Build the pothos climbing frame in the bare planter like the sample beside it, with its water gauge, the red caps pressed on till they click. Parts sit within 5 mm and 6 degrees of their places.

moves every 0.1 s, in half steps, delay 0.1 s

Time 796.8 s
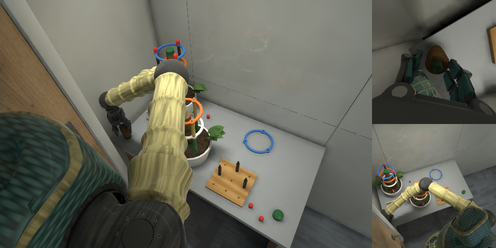C550 R388741446500600499598500519061e477617398

hold
hold
hold
hold
R500482500
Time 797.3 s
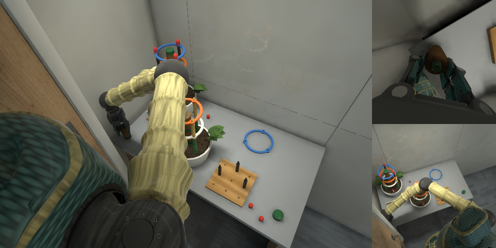C550 R388741445500600499598500519042e477617398

R500454500e515468501
R500426500e522456503
R499408498e522438503
R501398497e524430503
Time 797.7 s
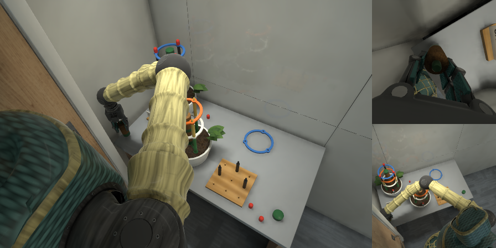C550 R388729446500600500598500519042e481607399

R508396498e530430501
R517400495e537432497
R530402490e544430494
R544408486e555430489
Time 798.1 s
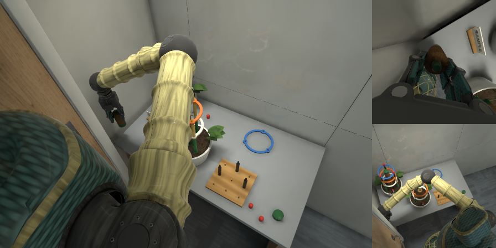C550 R391706445500600500598500519042e489591398

R553414483e562432484
R562422478e571440480
R570426476e576444476
R578436473e581446470
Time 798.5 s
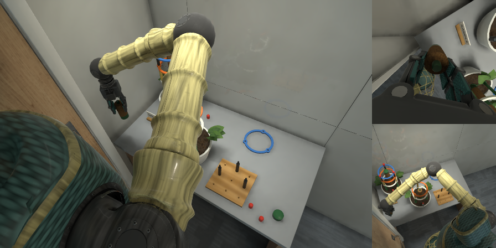C550 R403688440500600500598500519042e505577394

R581440472e580448466
R581442472e581456464
R581444472e580458460
R583446471e580456454
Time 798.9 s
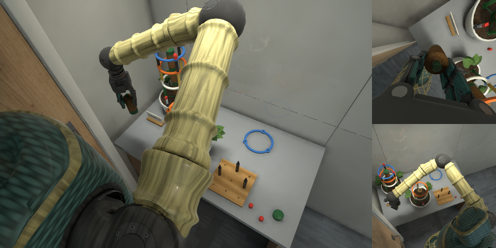C550 R421674434499600500598500519042e523566386

R583444471e579458450
R583444471e574464449
R584442473e577464444
R584444473e574468441
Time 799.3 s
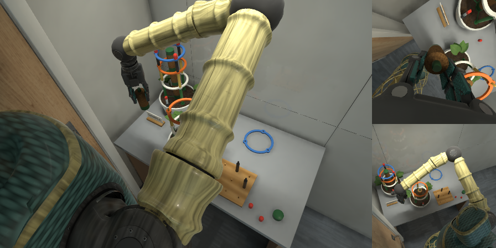C550 R439662428499600500598500519042e540557374

R583444471e570470438
R583444471e569472434
R583446471e568474430
R585452471e566480429
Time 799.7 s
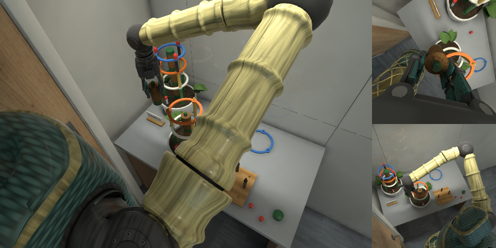C550 R457649422499600500598500519042e556551359

R588460472e565484427
R584484473e561498434
R574518476e551516450
R553546483e535526472
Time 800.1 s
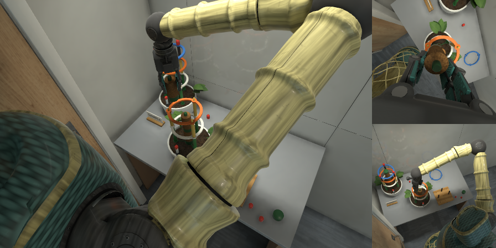C550 R476643416499600500598501519042e569551345

R531566490e518532496
R511568496e507532510
R502556499500500500500
R499532498
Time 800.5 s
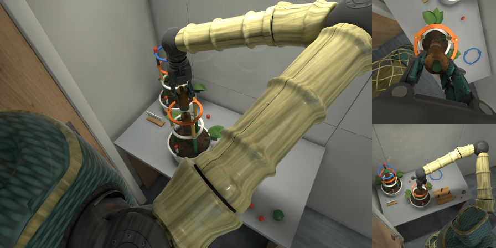C550 R482657414500600500598500519042e571558345

R499512498
hold
R498498501
hold
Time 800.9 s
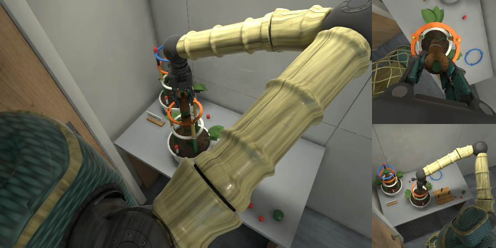C550 R482659414500600500598500519042e571558346

R500502500
R500504500
R500506500
R498508501
